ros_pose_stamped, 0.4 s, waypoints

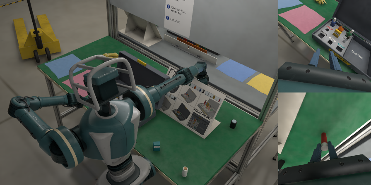R 78 -850 877, -12 -19 -97, 81 -58 1, 22. L 450 -145 948, 33 -67 -67, -87 -48 5, 30. Base. Camera -687 476 2094, 56 -52 -65, -68 -74 1
right_pose: {position: {x: 0.0777, y: -0.8505, z: 0.8775}, orientation: {x: 0.884, y: 0.453, z: -0.098, w: 0.055}}
right_gripper: {position: 0.0219}
left_pose: {position: {x: 0.4502, y: -0.1450, z: 0.9480}, orientation: {x: 0.792, y: -0.456, z: 0.337, w: 0.227}}
left_gripper: {position: 0.0302}
base: {forward: 0.0000, left: 0.0000, turn_left: 0.000}

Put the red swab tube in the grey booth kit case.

right_pose: {position: {x: 0.0778, y: -0.8504, z: 0.8820}, orientation: {x: 0.884, y: 0.453, z: -0.098, w: 0.054}}
right_gripper: {position: 0.0188}
left_pose: {position: {x: 0.4504, y: -0.1449, z: 0.9482}, orientation: {x: 0.792, y: -0.456, z: 0.337, w: 0.227}}
base: {forward: 0.0001, left: 0.0000, turn_left: 0.000}
